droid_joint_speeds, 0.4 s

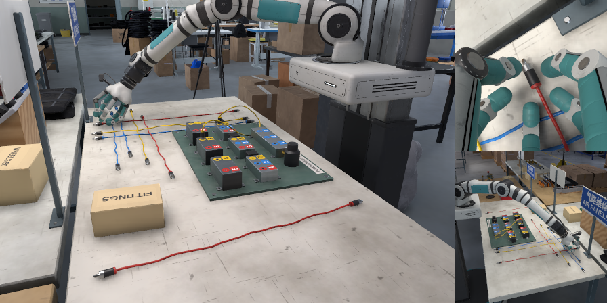R joints 39 75 52 52 34 98, 764 -435 30, 64 4 -77, -77 -4 -64, 40, tips 0 -28 146, 27 -8 147, 16 23 147, -16 22 147, -27 -9 147. Torso joints 728. Base. Camera 755 945 437, -31 -87 -39, -94 34 0

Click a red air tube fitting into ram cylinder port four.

[0.00, 0.04, -0.02, 0.03, -0.01, -0.03, 0.82, 0.000, 0.010, -0.001, -0.010, 0.004, -0.001, -0.006, -0.010, -0.001, 0.007, -0.011, -0.001, 0.010, 0.005, -0.001, 0.000, 0.000, 0.000, 0.000]
